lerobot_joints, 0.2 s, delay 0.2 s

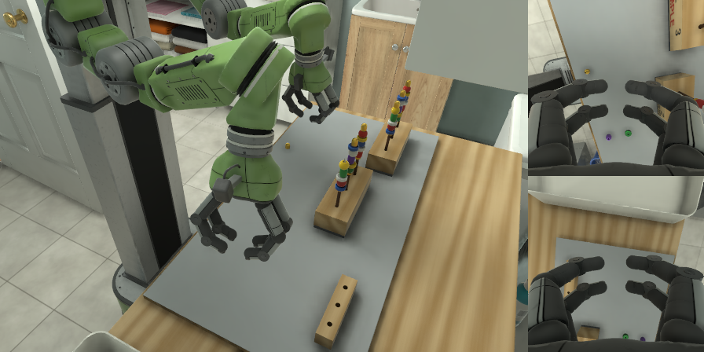R joints 14 -12 83 43 112 133 -80, 513 -387 208, 6 -33 -94, -98 -18 0, 24, tips 18 -21 130, 18 20 131, -18 20 130, -18 -20 130. L joints -24 -30 83 60 107 150 -54, 428 90 151, 4 17 -98, 98 -21 1, 19, tips 18 18 130, 18 -18 130, -18 -18 131, -18 18 131. Torso joints 801. Base. Camera 713 -689 649, -36 68 -64, 88 47 0
{"right_j1.pos": 14.1, "right_j2.pos": -11.9, "right_j3.pos": 83.1, "right_j4.pos": 43.2, "right_j5.pos": 112.3, "right_j6.pos": 133.1, "right_j7.pos": -79.7, "right_grip.pos": 19, "right_thumb_x.pos": 18.3, "right_thumb_y.pos": -20.6, "right_thumb_z.pos": 130.2, "right_index_x.pos": 18.4, "right_index_y.pos": 19.9, "right_index_z.pos": 130.5, "right_middle_x.pos": -18.4, "right_middle_y.pos": 19.9, "right_middle_z.pos": 130.5, "right_ring_x.pos": -18.4, "right_ring_y.pos": -20.2, "right_ring_z.pos": 130.3, "left_j1.pos": -24.1, "left_j2.pos": -30.2, "left_j3.pos": 82.6, "left_j4.pos": 59.7, "left_j5.pos": 107.4, "left_j6.pos": 149.6, "left_j7.pos": -53.8, "left_grip.pos": 15, "left_thumb_x.pos": 18.4, "left_thumb_y.pos": 17.8, "left_thumb_z.pos": 130.3, "left_index_x.pos": 18.4, "left_index_y.pos": -17.7, "left_index_z.pos": 130.4, "left_middle_x.pos": -18.4, "left_middle_y.pos": -17.6, "left_middle_z.pos": 130.6, "left_ring_x.pos": -18.4, "left_ring_y.pos": 17.7, "left_ring_z.pos": 130.8, "t1.pos": 801.1, "forward.pos": 0.0, "left.pos": 0.0, "turn_left.pos": 0.0}

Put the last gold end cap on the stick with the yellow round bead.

{"right_j1.pos": 14.1, "right_j2.pos": -11.7, "right_j3.pos": 84.2, "right_j4.pos": 42.5, "right_j5.pos": 111.5, "right_j6.pos": 134.1, "right_j7.pos": -80.6, "right_grip.pos": 19, "right_thumb_x.pos": 18.3, "right_thumb_y.pos": -20.7, "right_thumb_z.pos": 130.3, "right_index_x.pos": 18.4, "right_index_y.pos": 20.0, "right_index_z.pos": 130.5, "right_middle_x.pos": -18.4, "right_middle_y.pos": 19.9, "right_middle_z.pos": 129.9, "right_ring_x.pos": -18.4, "right_ring_y.pos": -20.3, "right_ring_z.pos": 129.7, "left_j1.pos": -25.3, "left_j2.pos": -42.3, "left_j3.pos": 77.8, "left_j4.pos": 68.4, "left_j5.pos": 111.2, "left_j6.pos": 140.1, "left_j7.pos": -36.5, "left_grip.pos": 16, "left_thumb_x.pos": 18.4, "left_thumb_y.pos": 17.9, "left_thumb_z.pos": 130.4, "left_index_x.pos": 18.4, "left_index_y.pos": -17.8, "left_index_z.pos": 130.4, "left_middle_x.pos": -18.4, "left_middle_y.pos": -17.7, "left_middle_z.pos": 130.5, "left_ring_x.pos": -18.4, "left_ring_y.pos": 17.8, "left_ring_z.pos": 130.8, "t1.pos": 793.4, "forward.pos": -0.1, "left.pos": 0.1, "turn_left.pos": 0.0}
